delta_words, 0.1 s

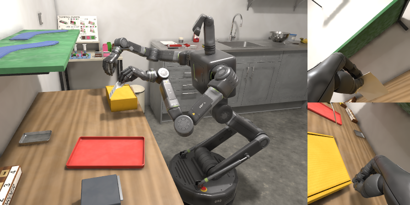R -266 442 1397, -8 99 -13, -49 -15 -86, 0, tips 13 40 124, 21 49 125, 4 50 125, -13 50 122, -28 53 109. L -163 391 1120, -82 53 -23, 51 85 15, 0, tips 14 -43 124, 19 -52 126, 4 -54 125, -12 -47 120, -27 -49 110. Base. Camera 595, 1 42 91, 100 -2 0

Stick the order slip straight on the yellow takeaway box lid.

Rt501504499i501501500m500500500l500500500 L left 7 down 1 away 65 tipaway 0t503478490i500518492m500506497l500500500
